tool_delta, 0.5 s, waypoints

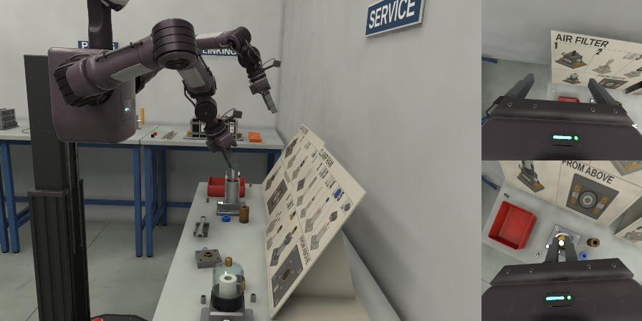R -15 303 1216, 41 88 23, 49 0 -87, 11. L 124 139 1471, 45 89 2, 4 0 -100, 110. Base. Camera 462, 1 23 97, 100 -4 0

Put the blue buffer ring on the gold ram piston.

R505500489500500500519 L500500500500500500500 B500500500
